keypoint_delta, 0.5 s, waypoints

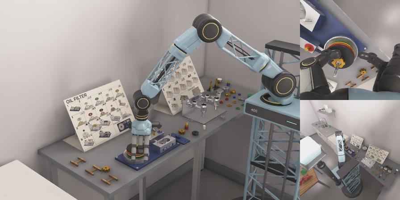R -33 1126 1879, 0 100 -1, -7 -1 -100, 47, tips 0 -37 158, 30 124 157, 0 34 160, -30 125 157. Base. Camera 1209, 0 41 91, 100 -1 0

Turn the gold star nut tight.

R468499548497500496498500505t500501499m500500500r500499501
